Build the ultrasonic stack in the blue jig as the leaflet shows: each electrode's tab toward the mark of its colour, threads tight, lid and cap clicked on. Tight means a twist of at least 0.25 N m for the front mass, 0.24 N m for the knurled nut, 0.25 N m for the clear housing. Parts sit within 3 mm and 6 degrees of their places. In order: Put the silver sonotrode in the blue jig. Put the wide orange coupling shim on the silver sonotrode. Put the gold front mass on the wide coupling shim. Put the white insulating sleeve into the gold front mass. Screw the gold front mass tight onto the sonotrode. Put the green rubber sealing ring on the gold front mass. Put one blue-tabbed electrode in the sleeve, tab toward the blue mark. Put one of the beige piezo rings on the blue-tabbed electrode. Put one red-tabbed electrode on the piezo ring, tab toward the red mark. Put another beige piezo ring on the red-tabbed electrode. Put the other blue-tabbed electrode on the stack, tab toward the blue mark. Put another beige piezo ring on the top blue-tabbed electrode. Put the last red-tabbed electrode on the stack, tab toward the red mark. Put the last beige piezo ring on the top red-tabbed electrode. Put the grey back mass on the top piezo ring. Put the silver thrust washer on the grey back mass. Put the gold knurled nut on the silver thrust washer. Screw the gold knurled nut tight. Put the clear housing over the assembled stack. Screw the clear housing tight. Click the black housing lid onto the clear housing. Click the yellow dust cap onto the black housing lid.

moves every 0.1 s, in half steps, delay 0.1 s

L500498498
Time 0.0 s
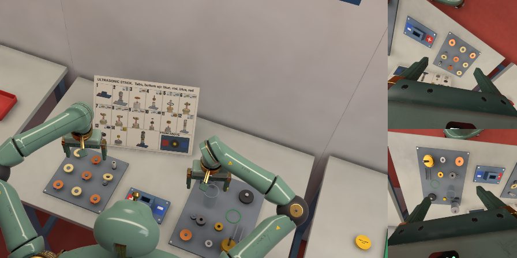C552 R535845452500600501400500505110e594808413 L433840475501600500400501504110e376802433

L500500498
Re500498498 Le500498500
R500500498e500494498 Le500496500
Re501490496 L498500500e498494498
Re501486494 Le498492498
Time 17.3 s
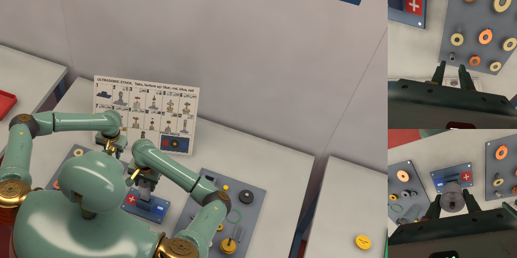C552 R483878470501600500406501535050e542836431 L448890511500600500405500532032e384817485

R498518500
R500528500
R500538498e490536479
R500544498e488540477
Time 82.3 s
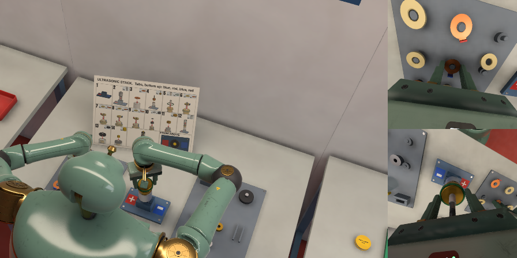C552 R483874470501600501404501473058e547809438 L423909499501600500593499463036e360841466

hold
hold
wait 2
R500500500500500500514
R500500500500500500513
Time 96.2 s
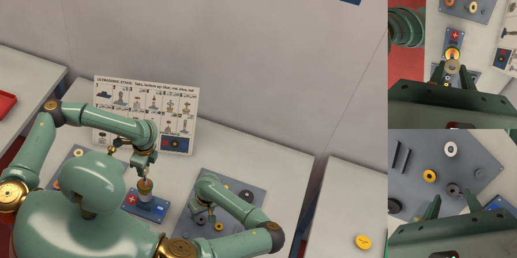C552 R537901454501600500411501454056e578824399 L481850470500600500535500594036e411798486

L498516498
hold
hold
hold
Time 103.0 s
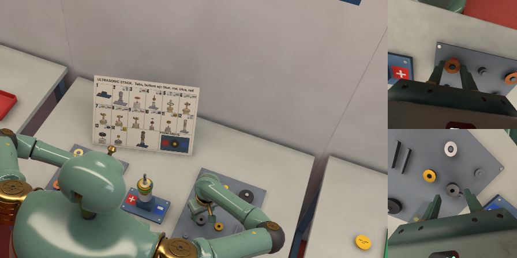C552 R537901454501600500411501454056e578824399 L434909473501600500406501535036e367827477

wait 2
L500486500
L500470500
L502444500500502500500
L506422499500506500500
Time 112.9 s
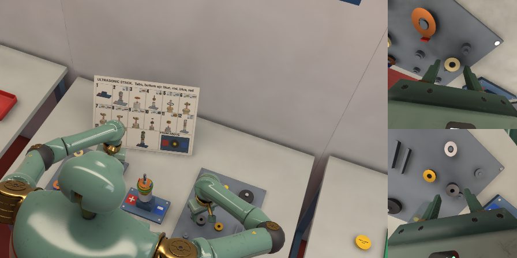C552 R537901454501600500411501454056e578824399 L444908499488594467599510494056e394844474

hold
L500500500
L498500500502500500476
hold
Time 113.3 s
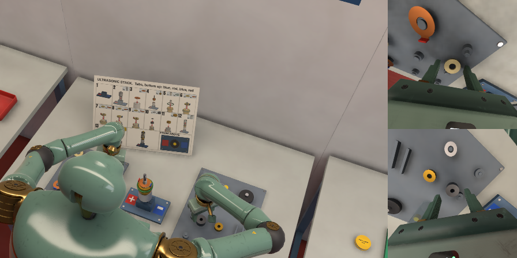C552 R537901454501600500411501454056e578824399 L444910499488594467599510494056e393845474

L500498500500500500500
hold
hold
hold
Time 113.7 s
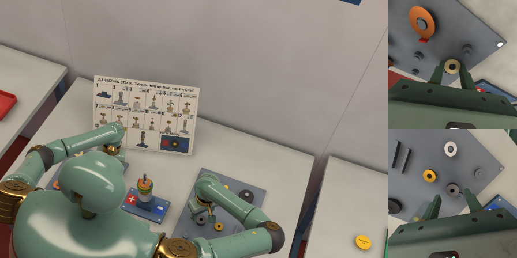C552 R537901454501600500411501454056e578824399 L444909499488594468599510494036e393845474

L500488502
L503472507
L509446514502498500500
L517422518504494501500
L527404508507482504500
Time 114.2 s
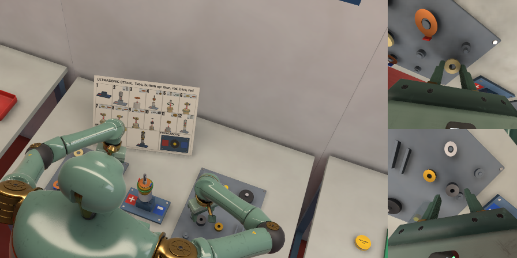C552 R537901454501600500411501454056e578824399 L444904500488594468599510494036e393842475

L538396494511472506500
L551400474514458509500
L557408455517448508500
L561418443519442508500
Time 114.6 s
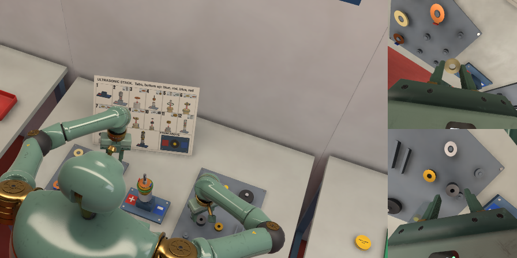C552 R537901454501600500411501454056e578824399 L452884500490596474598514515036e393831481

L562422438519440506500
L563422436520440504500e534444515
L563422436518438502500
L563424434518438502500
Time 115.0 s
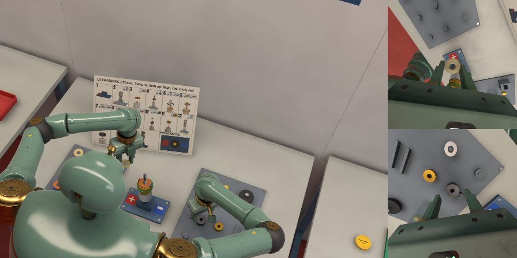C552 R537901454501600500411501454056e578824399 L464867487494599485582513555036e396819485

L561426435516438499500
L555432442515446497500
L547444453511454496500
L532474466507466497500
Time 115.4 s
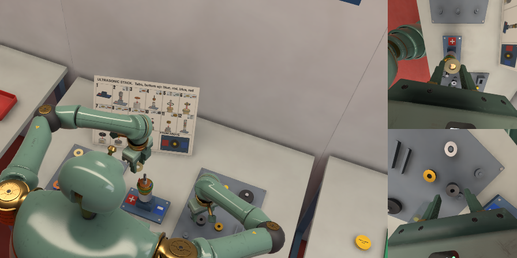C552 R537901454501600500411501454056e578824399 L477852475498600496551504586036e406803487

L521502478505478497500
L510520490502490498500
L503526497
L498518498
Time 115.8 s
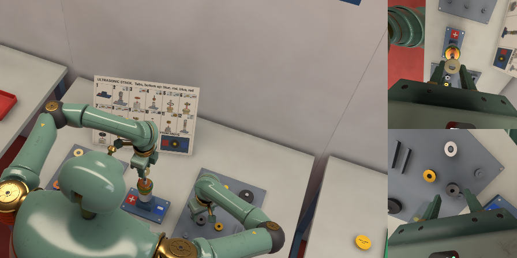C552 R537901454501600500411501454056e578824399 L482851470500600500535500594036e412799486

hold
hold
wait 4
L500500500
L502504500
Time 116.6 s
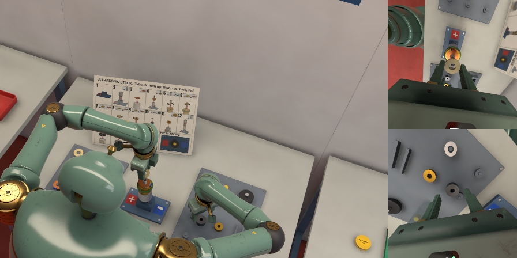C552 R537901454501600500411501454056e578824399 L482853469500600500535500594036e412801486

L500510500
L500518500
L500532500
L500542498
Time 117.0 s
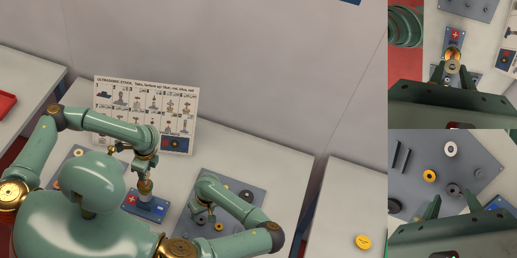C552 R537901454501600500411501454056e578824399 L482856470500600500535500594036e412802486

L498540498
L498530498
L498526500e498528498
L500524500
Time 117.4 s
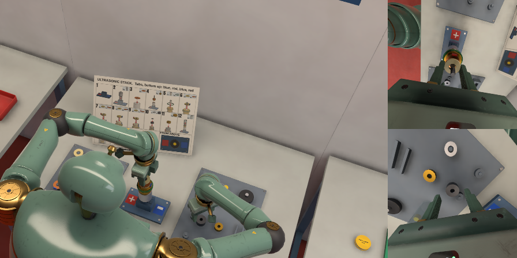C552 R537901454501600500411501454056e578824399 L482864470500600500535500594036e412808485

L500524500
L500518498
L498512498
hold
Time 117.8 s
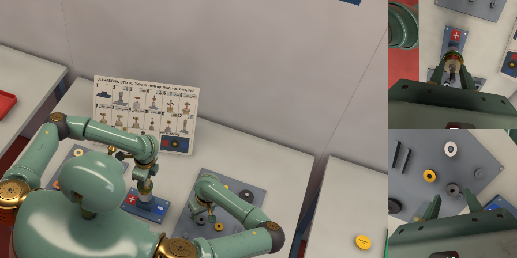C552 R537901454501600500411501454056e578824399 L482869470500600500535500594036e412813485

hold
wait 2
L500500500500500500515
L500500500500500500514
hold
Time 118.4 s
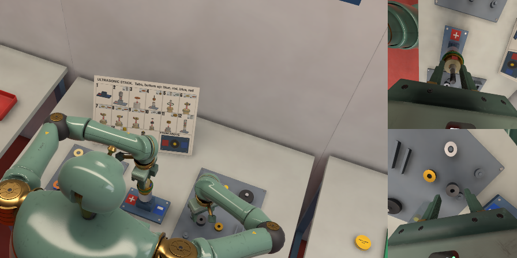C552 R537901454501600500411501454056e578824399 L482869470500600500535500594049e412813485

hold
L498492498
L498480500
L496466501500502500506
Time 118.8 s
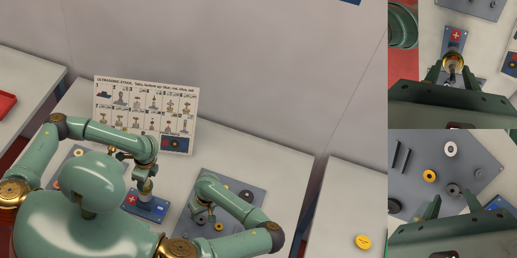C552 R537901454501600500411501454056e578824399 L482869470500600500535500594050e412813485

L489456502500506500500
L472466504500514500500
L451494510500526500500
L427520515500538500500
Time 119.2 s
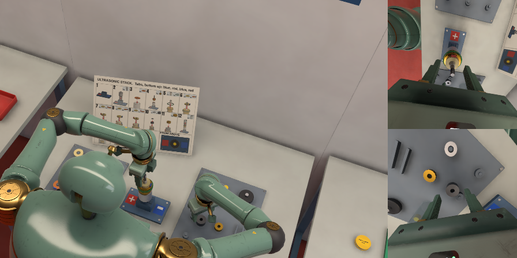C552 R537901454501600500411501454056e578824399 L479862470500600500540500592056e409808486

L408538519500548500500
L397546521500552500500e394556490
L395550521500554502500e392558479
L395550521500554502500
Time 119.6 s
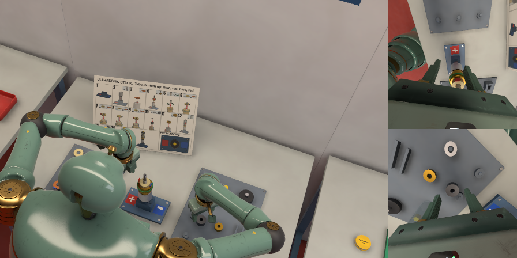C552 R537901454501600500411501454056e578824399 L462868474501600500567499574056e390816486

L395550521500556500500
L395550523502556500500
L395550523502556500500
L395548521500554502500
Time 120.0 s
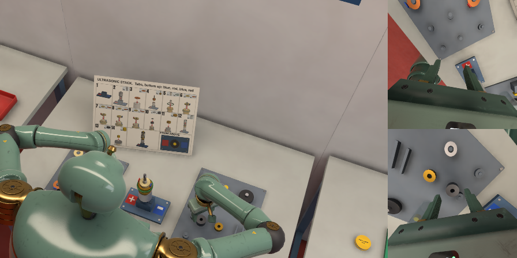C552 R537901454501600500411501454056e578824399 L440879478501600500591499542056e367825478

L393548520500554502500
L393548520502556500500
L395550521502556500500
L400546520500554500500
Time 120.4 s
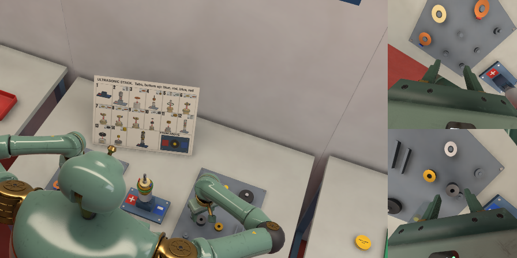C552 R537901454501600500411501454056e578824399 L418889483501600500600499504056e348826466

L408542517500548500500
L427532515500538500500
L453522510502526500500
L474510505502516500500
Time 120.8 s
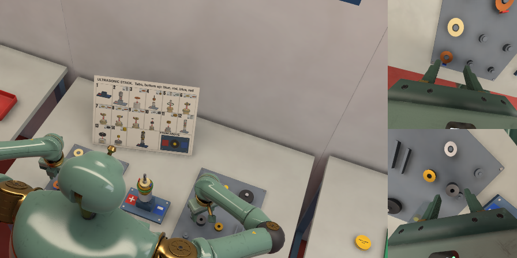C552 R537901454501600500411501454056e578824399 L400898486501600499596499471056e337822456

L489504502
hold
hold
hold
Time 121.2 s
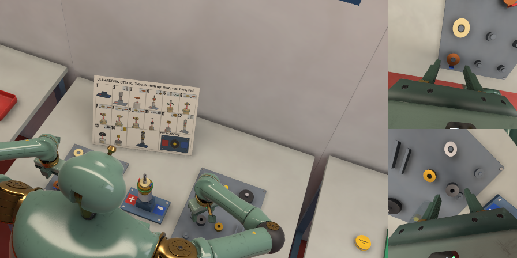C552 R537901454501600500411501454056e578824399 L396899487501600500593499464056e336822455

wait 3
L502510498
L502522498
L502534498
L502540498
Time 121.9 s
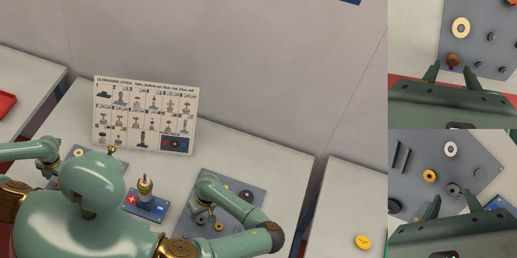C552 R537901454501600500411501454056e578824399 L397902487501600500593499464056e336823455

L500536498
L500524500500500500500
L500512500
hold
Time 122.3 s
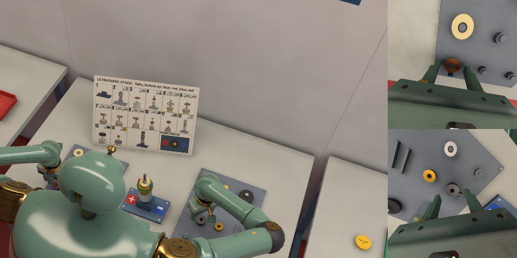C552 R537901454501600500411501454056e578824399 L397909487501600500593499464056e338826455

hold
L500498500500500500477
hold
hold
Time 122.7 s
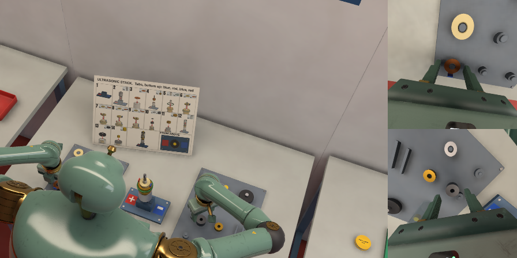C552 R537901454501600500411501454056e578824399 L397909487501600500593499464039e338827455

hold
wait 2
L500486498
L500470498
L509448498500494500500
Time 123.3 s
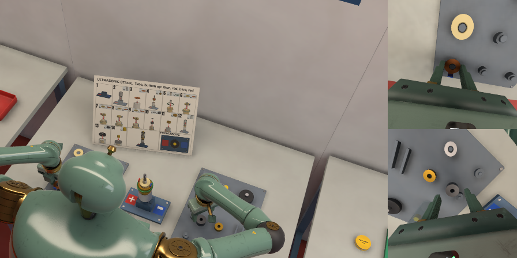C552 R537901454501600500411501454056e578824399 L397908487501600500593499464036e338826455

L521432496500488500500
L551428490500472500500
L577434484498458500500
L596438482498450500500
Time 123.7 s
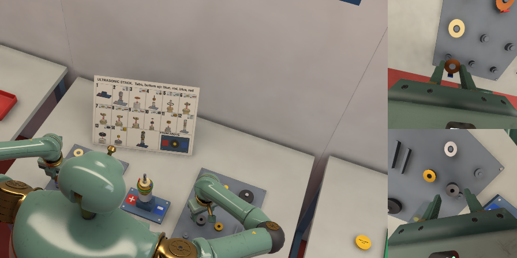C552 R537901454501600500411501454056e578824399 L402896486501600500597499474036e338823457

L600440480500448500500
L603440479500446502500
L601438478500446500500
L601438478500446500500
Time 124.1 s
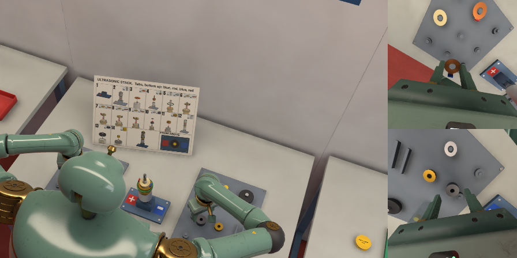C552 R537901454501600500411501454056e578824399 L422883482501600500599499511036e351825468

L601440476500444500500
L601440476498444500500
L601438478498446500500
L601438478498446500500
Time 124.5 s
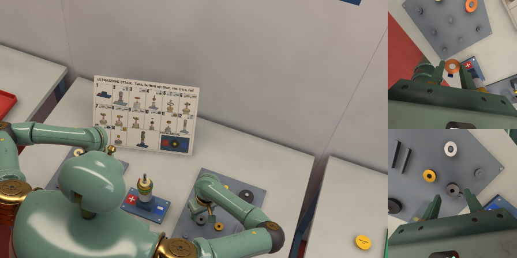C552 R537901454501600500411501454056e578824399 L443871478500600500588500548036e371820481

L601438478500446498500
L599440476500446498500
L597440478500446500500
L588446480500450500500
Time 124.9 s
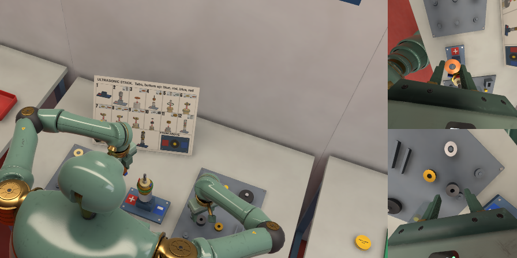C552 R537901454501600500411501454056e578824399 L464858474500600500563500578036e393807487

L577456482500458498500
L556482487500470498500
L534506493500480498500
L515522497
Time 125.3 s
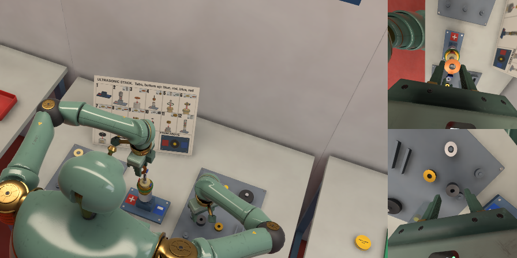C552 R537901454501600500411501454056e578824399 L480850470499600500536500593036e410797486

L504526499
L500518498
hold
L498500498500500500500
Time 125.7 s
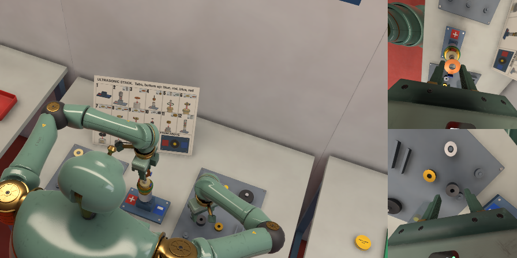C552 R537901454501600500411501454056e578824399 L482854470500600500533500595036e412800486

L498500500
hold
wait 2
L498500500500498500500
L498502500500496500500
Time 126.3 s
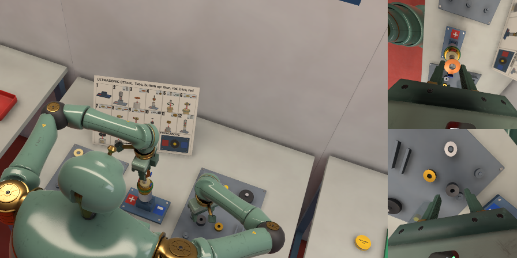C552 R537901454501600500411501454056e578824399 L482854470500600500533500595036e412800486

L498510500
L498518498e496522501
L498530498
L498536498
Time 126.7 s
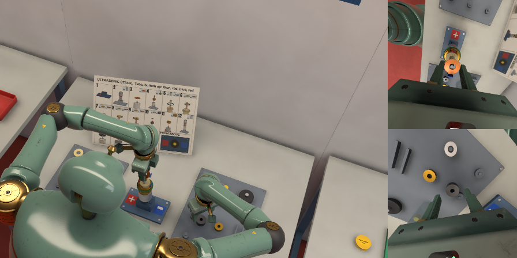C552 R537901454501600500411501454056e578824399 L482857470500600500531500595036e412802486

L500532500
L500522500
L500510498
hold
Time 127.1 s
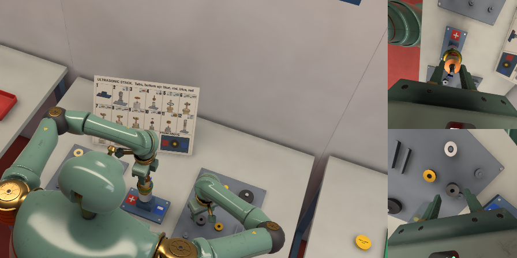C552 R537901454501600500411501454056e578824399 L482863470500600500531500595036e412807486

hold
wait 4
L500500500
L500502500
L500506500
